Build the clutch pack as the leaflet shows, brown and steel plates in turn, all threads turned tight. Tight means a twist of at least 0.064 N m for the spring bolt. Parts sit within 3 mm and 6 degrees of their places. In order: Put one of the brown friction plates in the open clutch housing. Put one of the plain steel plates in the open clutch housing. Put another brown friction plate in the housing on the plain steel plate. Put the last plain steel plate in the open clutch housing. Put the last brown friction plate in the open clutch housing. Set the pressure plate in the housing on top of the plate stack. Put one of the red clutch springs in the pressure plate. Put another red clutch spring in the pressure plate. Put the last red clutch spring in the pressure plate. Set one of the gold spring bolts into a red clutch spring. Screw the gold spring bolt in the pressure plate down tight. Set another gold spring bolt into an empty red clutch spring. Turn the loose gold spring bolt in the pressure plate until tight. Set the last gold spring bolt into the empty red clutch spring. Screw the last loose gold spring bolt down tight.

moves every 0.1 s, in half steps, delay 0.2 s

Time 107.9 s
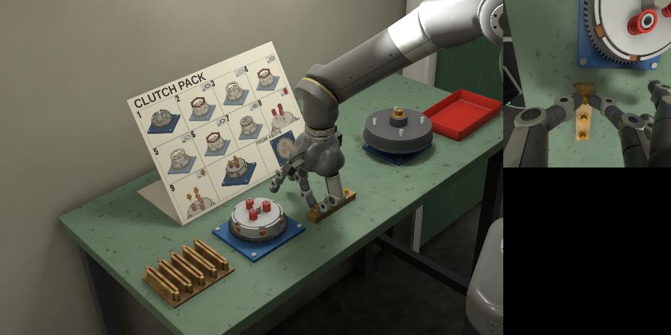C533 R519713540495600506431492572007t500480675i530598675m500511678r470601674e594593491

R482454497498420494500
R476456496500412494500m500489496r500497501
R469460494500410494500r500496501
R465464495498410494500
R461470494497408497500e469510502
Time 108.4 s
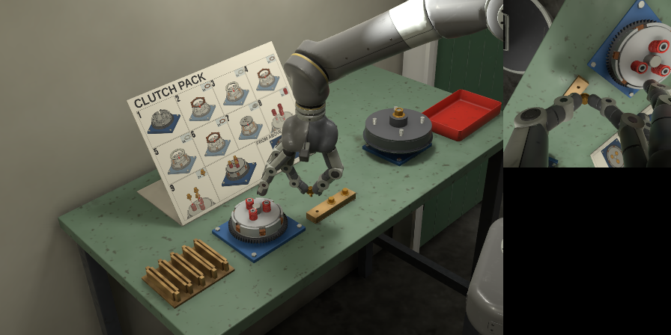C533 R514701539497600503400497508007t500480675i530595676m500510678r470596676e595593492

R457476493497408497500
R452482491497408497500
R450486493498406499500
R448492492496404499500
R447498490496406501500
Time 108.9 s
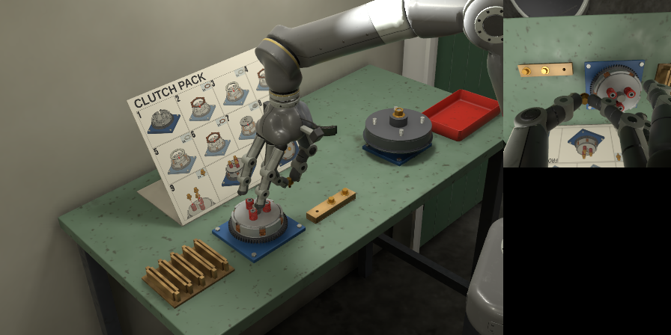C533 R501694537499600499431499428007t500480675i530595676m500510678r470594676e585596494

R446506492494404502500
R448510492494402502500
R450512493495410504500
R459514493495422504500
R474510495497446503500
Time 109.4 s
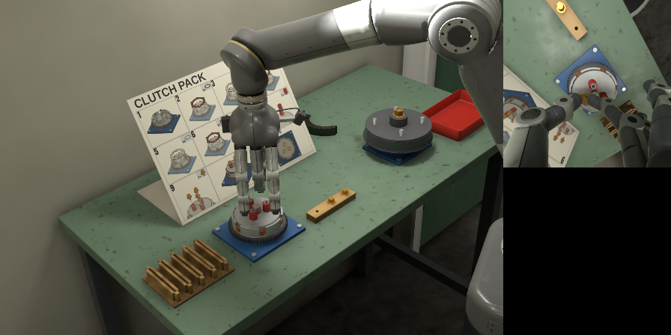C533 R487696534502600494514494401007t500480675i530595676m500510678r470594676e573602500

R489504499499478502500
R500500500
hold
hold
R500502500
